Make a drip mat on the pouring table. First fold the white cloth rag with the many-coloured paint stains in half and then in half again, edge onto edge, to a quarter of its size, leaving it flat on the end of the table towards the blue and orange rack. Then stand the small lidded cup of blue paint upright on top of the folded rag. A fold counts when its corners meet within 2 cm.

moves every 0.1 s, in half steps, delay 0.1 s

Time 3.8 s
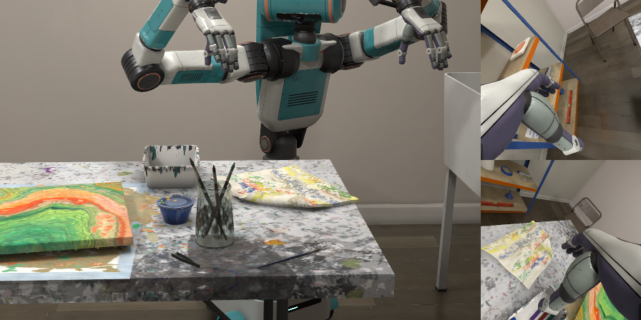C516 R487580731500600500557500418093t515490622i521603619m504605623r487605619l472601598e432593787 L609580739500600500443500582093t515510622i521397619m504395623r487394619l472398598e634564826

hold
R508508498t500504500i500497501m500496500r500496500l500498501
R518524490t500505500i500496501m500495500r500495500l500497502
R528544483500502500500i500496501m500495500
R539558477500504500500t500504500m500496500r500496500e498512501 L499498503
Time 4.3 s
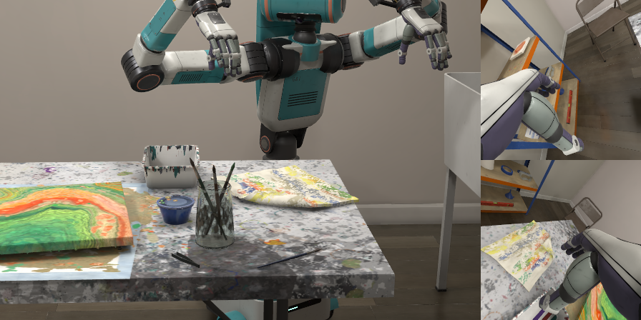C516 R490585729500600500556500417091t515495622i521600620m504601623r488601620l472599600e432593788 L609581739500600500443500582093t515510622i521397619m504395623r487394619l472398598e634564826

R546568473500504500500m500497500l500498501e503516495 Le502502499
R551574469 L500498500
R553576469499504498500i500499501
R554580471t500501500i500497501m500499500r500499500l500499501
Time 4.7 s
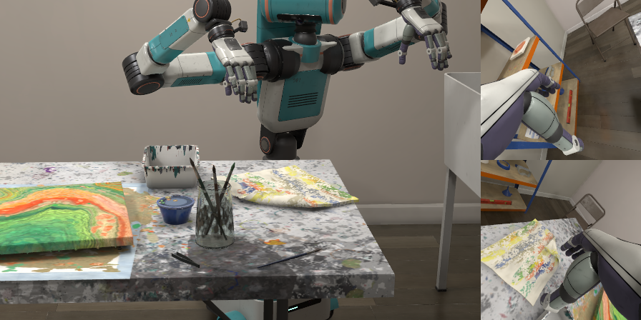C516 R501602722500600501554501416086t515497622i521599620m504598623r488598620l472597601e433596786 L609580739500600500443500582093t515510622i521397619m504395623r487394619l472398598e634564826

R555580468500504500500i500498501r500500499
R555578468498504501500
R553578469497504499500r500501500
R553578469499504498500
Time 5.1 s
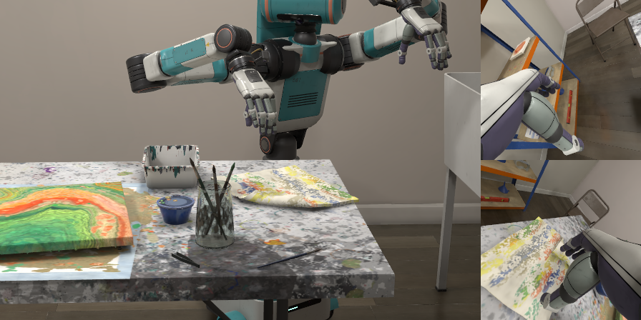C516 R513620715500600500552500414084t515498622i521597621m504597623r488598619l472596601e436595782 L609580739500600500443500582093t515510622i521397619m504395623r487394619l472398598e634564826

R551574469e524486469
R546566473500502500500e526484469
R538552480497504499500
R526540483
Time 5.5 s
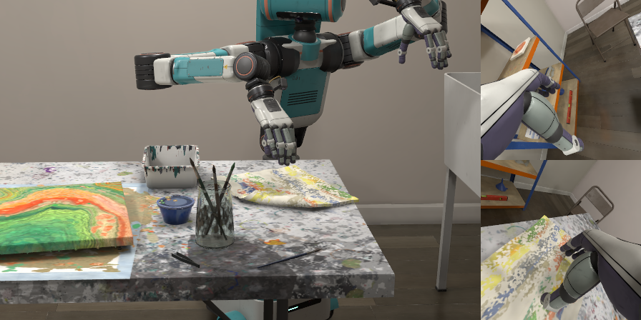C516 R524634709500600500550500413084t515498622i521597621m504597623r488598619l472596601e442592775 L609580739500600500443500582093t515510622i521397619m504395623r487394619l472398598e634563826

R516524491
R506508498500500500500
hold
hold
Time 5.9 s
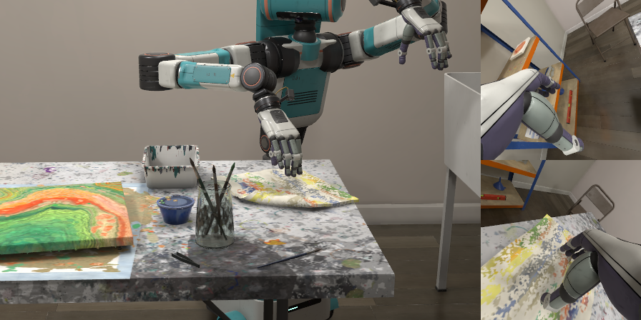C516 R526638708500600500549500413084t515498622i521597621m504597623r488598619l472596601e444592773 L609580739500600500443500582093t515510622i521397619m504395623r487394619l472398598e634563826

R500498500
hold
hold
R500496500
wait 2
R500500500
R500514500
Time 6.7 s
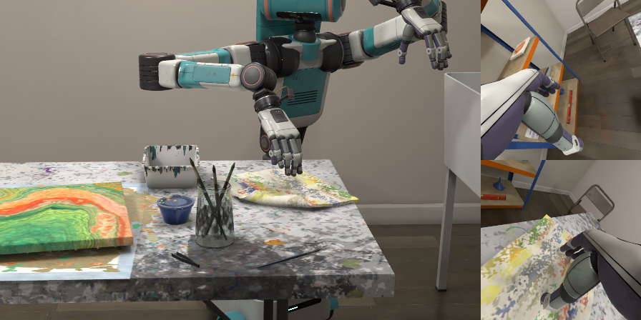C516 R526637708500600500549500413084t515498622i521597621m504597623r488598619l472596601e444592773 L609580739500600500443500582093t515510622i521397619m504395623r487394619l472398598e634563826

R501530502
R499538503
R499540503
R500532500e499496498
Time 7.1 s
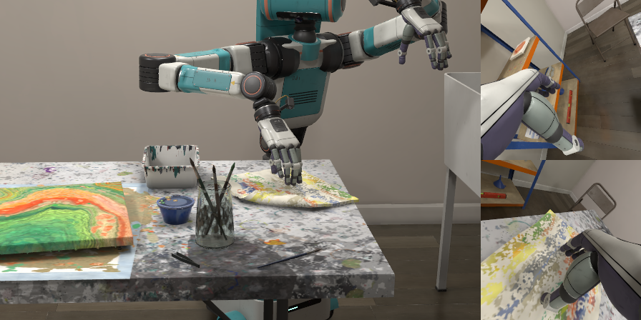C516 R526645708500600500549500413084t515498622i521597621m504597623r488598619l472596601e444593773 L609580739500600500443500582093t515510622i521397619m504395623r487394619l472398598e634563826

R500522500e501494497
R500508500e499498498
hold
Rm500501500
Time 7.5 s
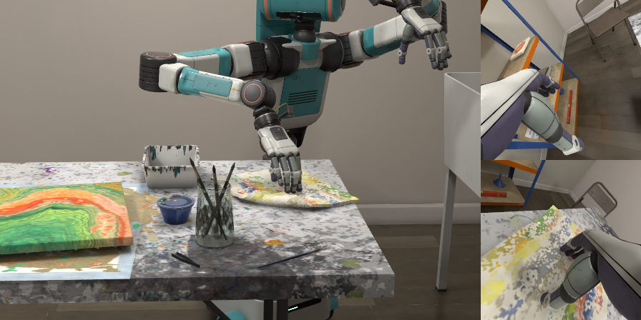C516 R526648708500600500549500413084t515498622i521597621m504597623r488598619l472596601e444592773 L609581739500600500443500582093t515510622i521397619m504395623r487394619l472398598e634564826

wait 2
Rt500499500
R499500503
R497500511500506500500
R494500521500514500500
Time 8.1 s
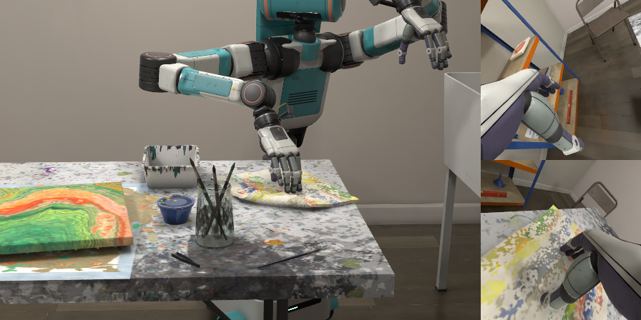C516 R526648708500600500549500413085t515498622i521597621m504598623r488598619l472596601e443593774 L609580739500600500443500582093t515510622i521397619m504395623r487394619l472398598e634563826

R491500530500518500500
R489500537500522500500
R489500539500524500500
R489500537500524500500
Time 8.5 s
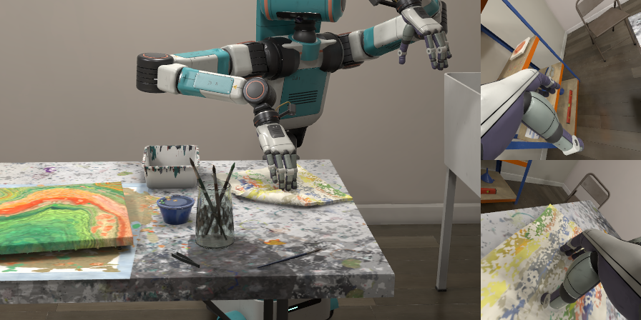C516 R524648715500600500535500406085t515498622i521597621m504598623r488598619l472596601e441594776 L609580739500600500443500582093t515510622i521397619m504395623r487394619l472398598e634563826

R489500533500520500500
R493498525500514500500
R496484514500508500500
R497468505m500499500
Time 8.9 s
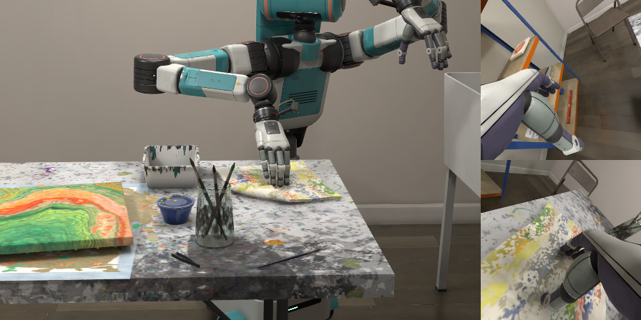C516 R522647721500600500522500402085t515498622i521597621m504598623r488598619l472596601e439594778 L609580739500600500443500582093t515510622i521397619m504395623r487394619l472398598e634563826

R501454502
R501452502
R500470500
R500490500
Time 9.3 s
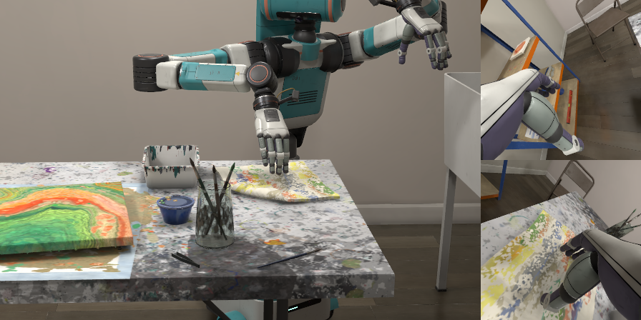C516 R522638721500600499522499402085t515497622i521597621m504597623r488598619l472596601e439593778 L609580739500600500443500582093t515510622i521397619m504395623r487394619l472398598e634563826

hold
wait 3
R500500500
hold
hold
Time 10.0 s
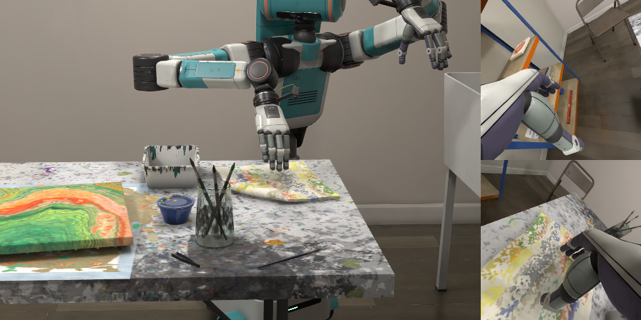C516 R522638721500600500522500402085t515497622i521597621m504597623r488598619l472596601e439593778 L609580739500600500443500582093t515510622i521397619m504395623r487394619l472398598e634563826

R493500483501508504500t500501500i500498500m500498500r500499500l500499501
R487502466500516506500t500505500i500495501m500494500r500495500l501496502
R485502459498518507500t500508500i500492502m500491500r500492500l501493503
R483500459499520509500t500511500i500492502m500490500r500490500l501492503e521478479 Le498500501
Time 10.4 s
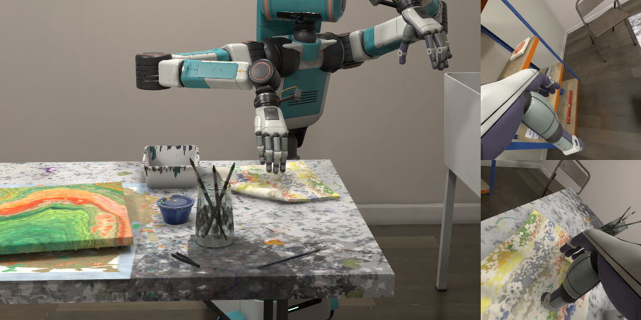C516 R520639715497600500513500401076t515501622i521592622m504592623r488594620l472592603e442592775 L609581739500600500443500582093t515510622i521397619m504395623r487394619l472398598e634563826

R482496457499520509500t500511500i500491501m500489500r500489500l500491503
R481498453497522509500t500509500i500491500m500489500r500489500l500490503
R479504454499522509500t500507500i500491500m500495500r500496500l500496501
R482504455498520507500t500505500i500497500m500496500r500496500l500496501 L500500500
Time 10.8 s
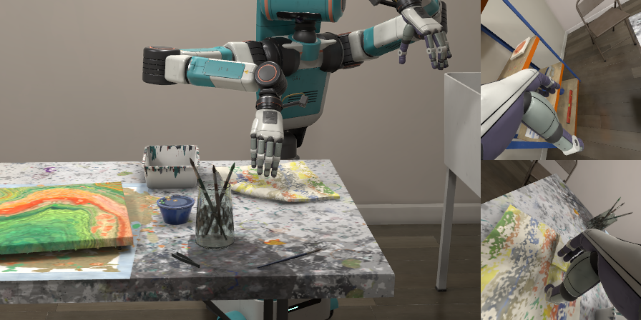C516 R516639705490599500496500400052t515513622i521580623m504580623r488582620l472581606e448587770 L609580739500600500443500582093t515510622i521397619m504395623r487394619l472398598e634563826

R485512465498516507500m500499500r500496500
R488524474497512505500t500502500i500496500m500496500
R498530486499506503500t500497500i500501500m500499500r500499500
R505528496t500500499i500498500r500499500e511494494 L503500501
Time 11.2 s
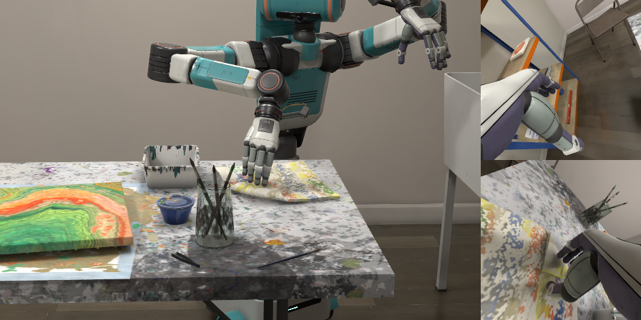C516 R512644699486599501487499401047t515516622i521578623m504577623r488578620l472580607e452585767 L609580739500600500443500582093t515510622i521397619m504395623r487394619l472398598e634564826

R503516501t500504499i500497500m500499500e506490498
Rt501515497i500490499m500495499r500494500l500495501e500496500
Rt500501501i500500499m500501500r500500499l501500500
Rt500497501i500503500m500502500r500501500l500501500 L500498500
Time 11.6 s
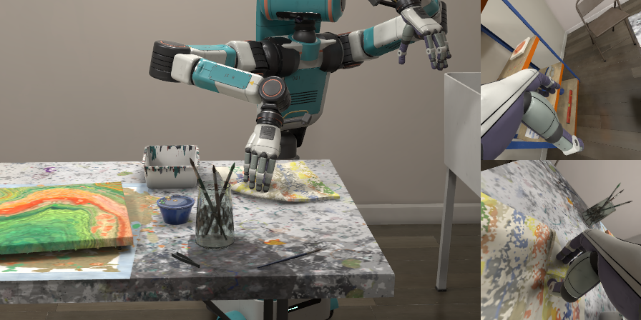C516 R513646699486599500487499401035t516524621i521572623m504575622r488575619l472577607e452584766 L609580739500600500443500582093t515510622i521397619m504395623r487394619l472398598e634563826

Rr500503500
R500500500
hold
hold
R499500498t500503500i500498500m500498500r500498500l500498500 L501498502
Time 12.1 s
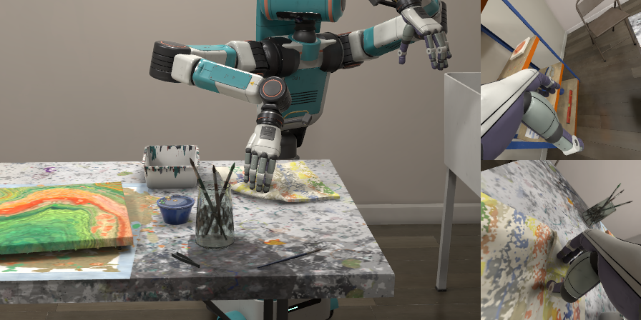C516 R513646699486599500487499401045t515518622i521577623m504577623r488578619l472579607e453584766 L609580739500600500443500582093t515510622i521397619m504395623r487394619l472398598e634563826

R499502496t500506500i500495500m500495500r500495500l500495501
R499502496i500495500r500495500l500495501
R499502496t500505500i500494500m500495500r500495500l500493501
R499500496t500504500i500494500m500496500r500495500
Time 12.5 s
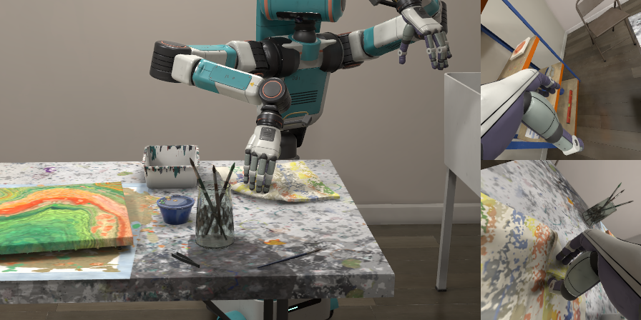C516 R513647698486599500487499401034t515523622i521572623m504572623r488573619l472573608e453584766 L609580739500600500443500582093t515510622i521397619m504395623r487394619l472398598e634563826

R499500496t500504500i500494500m500496500r500495500
R501500496t500504500i500494500m500496500r500495500
R498500494t500504500i500494499m500496500r500495500
R498498494t500505500i500493499m500496500r500495500
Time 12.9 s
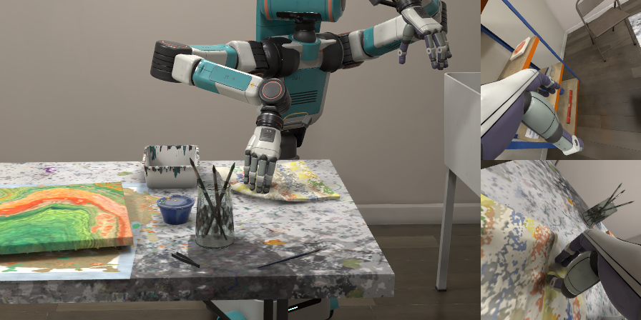C516 R513647696486599500487498401023t515528622i521565623m504567623r488566619l472570608e454584766 L609580739500600500443500582093t515510622i521397619m504395623r487394619l472398598e634563826

R499498496t500505500m500496500r500495500l500505500
R499500496t499505500m500496500r500495500
R499500496t499505500i500498500m500496500r500495500
R499498496t500505500m500496500r500496500
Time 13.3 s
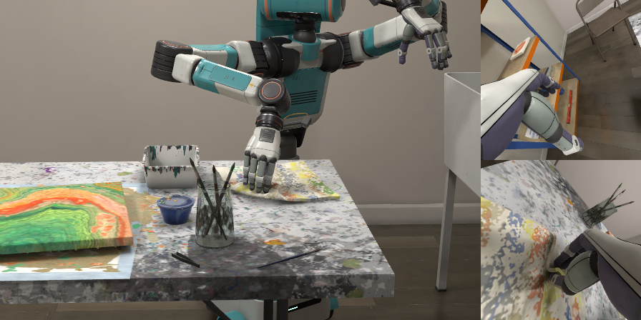C516 R513647695486599500487499401012t515534622i521560622m504562623r488560620l472575608e454584765 L609580739500600500443500582093t515510622i521397619m504395623r487394619l472398598e634563826

R499498496t500504500i500498500m500496501
R500498494t501505498i500498500m500499500r500497500
Rt502516493i500491497m500496498r500496500
R499500498t503523489i499487496m500493497r500496500l501499500
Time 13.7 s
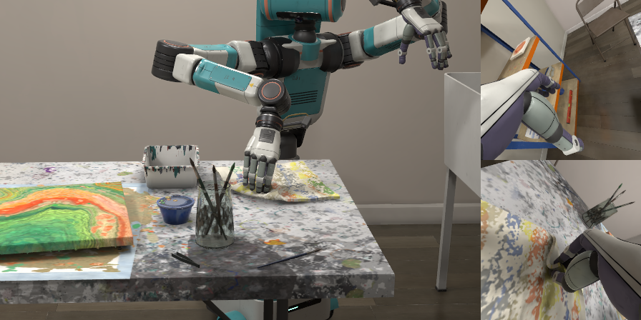C516 R513647694486599500487499401002t516541620i521557622m504558622r488556620l472575608e455584765 L609580739500600500443500582093t515510622i521397619m504395623r487394619l472398598e634563826

Rt502517493i499490497m500495498r500497500
Rt502514494
Rt502512495i500491497r500499500 L500500500
Rt501509497i500492498m500499500r500499500
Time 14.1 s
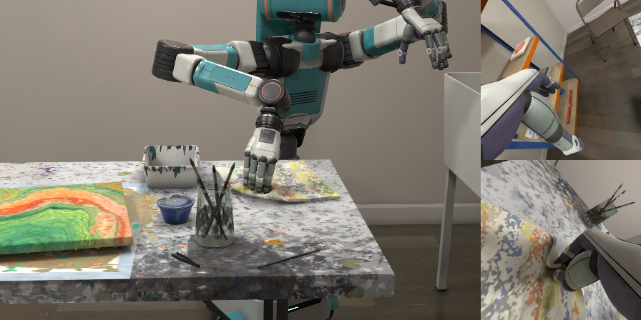C516 R513647694486599500487499401000t515542620i521557622m504556622r488553620l473574608e455584765 L609580739500600500443500582093t515510622i521397619m504395623r487394619l472398598e634563826

R500498500t501507497i500494498
R499498503t500505498 L497498503
R495496504t500502499i500496499m500500501r500499500
R497484497497500499500t500501500i500497499m500501500
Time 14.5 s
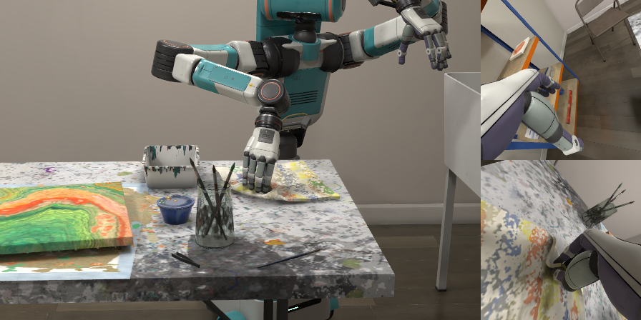C516 R511647694486599500487499401000t515542620i521557622m504556622r488552620l473574608e454584766 L608580739500600500444500583093t515510622i521397619m504395623r487394619l472398598e634563826

R498470486497502497500t500501500m500501500 L504500501
R490462476496504495500t500500501i500498499
R483464468495504491500
R477478461494504489500t500499500
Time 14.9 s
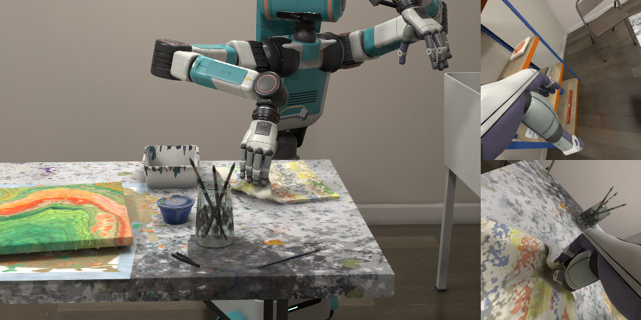C516 R510640689490600498485496401001t515540622i522556621m504557622r488552620l473574608e453583766 L609580740500600500443500582093t515510622i521397619m504395623r487394619l472398598e634564826

R470498457494506489500t500502499i499498500
R468518458495506491500t501507497i499496499m500498500
R473528462496504493500t502512495i499493498m500497499
R482528470496502495500 L501498502
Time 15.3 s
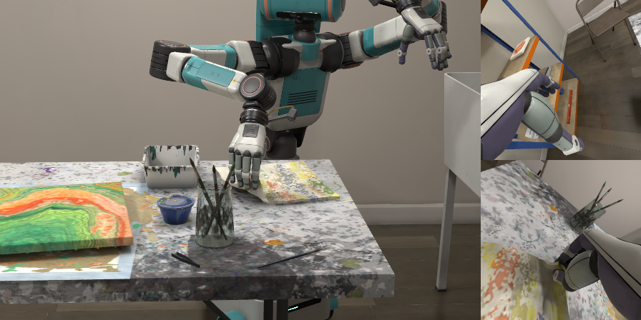C516 R504643680497600495481494402000t515541621i521555621m504556622r488552620l473574608e453584766 L609580739500600500443500582093t515510622i521397619m504395623r487394619l472398598e634564826

R487524479497502497500t501508497i500495499m500499500
R492512488t501505498i500497499m500501500
Rt501504498
R501498502t501503499i500498499r500499500
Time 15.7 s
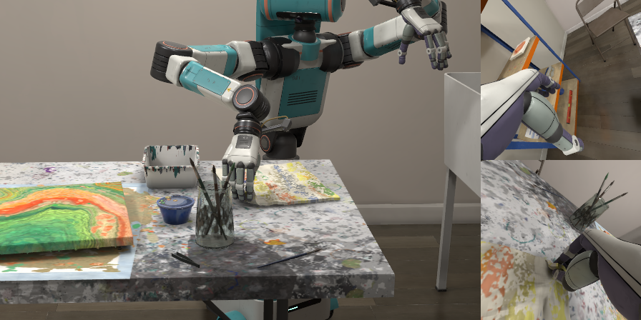C516 R503646676499600494480494402000t515540621i521555621m504556622r488552620l473574608e454585765 L609580739500600500443500582093t515510622i521397619m504395623r487394619l472398598e634564826

Rt501502500
Rt501501500i500499500m500500501
hold
Rt500499500i500501500m500502501r499502500l500501500
Rt500490501i500509502m500510501r499511501l500503500
Rt500481501i500519502m500516500r499523501l500505499
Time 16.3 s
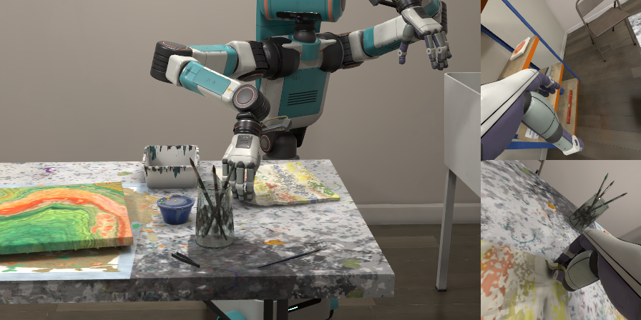C516 R503646677499600494480493402003t515539622i521556621m504558623r487552620l472574608e454585766 L609580739500600500443500582093t515510622i521397619m504395623r487394619l472398598e634564826

Rt500480500i500515501m500517499r499523500
R500498500i500511500m500512499r501515499l500503499
Ri500507499r501507499 L498498501
hold
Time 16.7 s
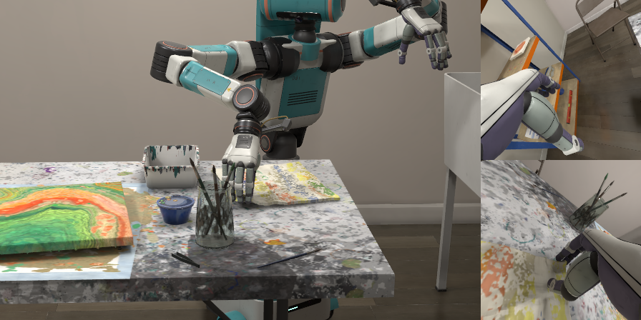C516 R503646677499600494480493402041t515519622i521574623m504576623r487576620l472579607e454585765 L609580739500600500443500582093t515510622i521397619m504395623r487394619l472398598e634564826

hold
hold
hold
hold
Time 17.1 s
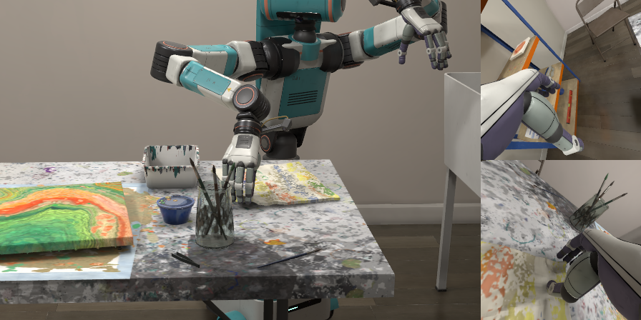C516 R503646676499600494480493402045t514518622i521578623m504577623r487578620l472580607e454585765 L609580739500600500443500582093t515510622i521397619m504395623r487394619l472398598e634564826

hold
R498498501
L501500502
L501498504
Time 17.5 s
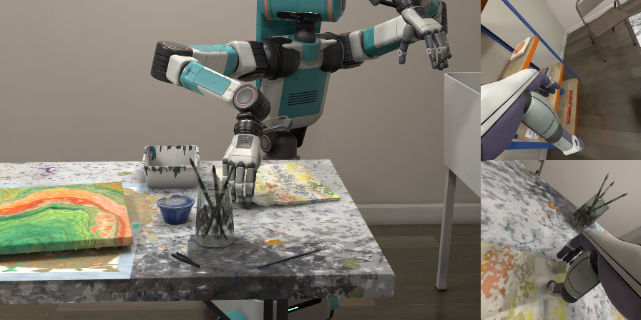C516 R503646676499600494480493402045t514518622i521578623m504577623r487578620l472580607e454585765 L609580739500600500443500582093t515510622i521397619m504395623r487394619l472398598e634564826

L499498503
R498490501
R497472503
R496458514500498500500
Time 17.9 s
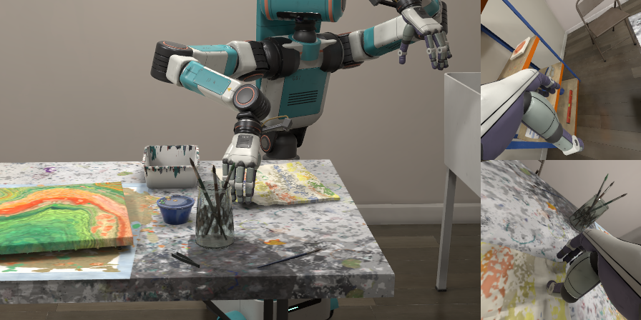C516 R503644676499600494480494402045t515518622i521578623m504577623r487578620l472580607e453584766 L609580739500600500443500582093t515510622i521397619m504395623r487394619l472398598e634564826

R494452529500494500500
R488464543500486500500
R486482550502474499500
R488496556503468501500
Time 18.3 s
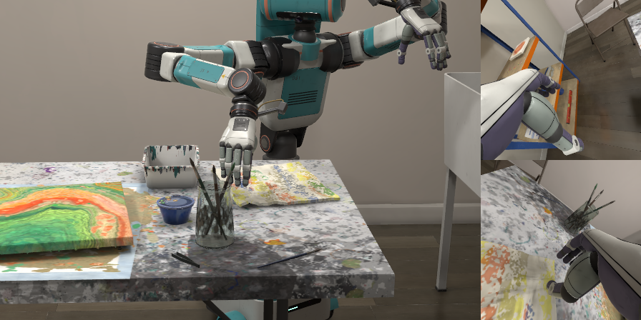C516 R500636684499600493487493401045t515518622i521578623m504577623r487578620l472580607e444588773 L608580739500600500444500583093t515510622i521397619m504395623r487394619l472398598e634564826

R487500565503466501500 L502500499
R483502572504466499500 L500498500
R481502573504468499500
R481502573503468501500
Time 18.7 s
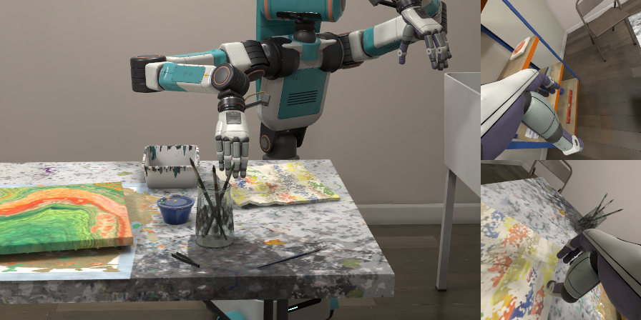C516 R497636698500600495513495401045t515518622i521578623m504577623r487578620l472580607e434600785 L609580739500600500443500582093t515510622i521397619m504395623r487394619l472398598e634564826

R478502576503468501500e467556563
R477504574504466501500
R480504571504466501500 L499498503
R482502569504470499500
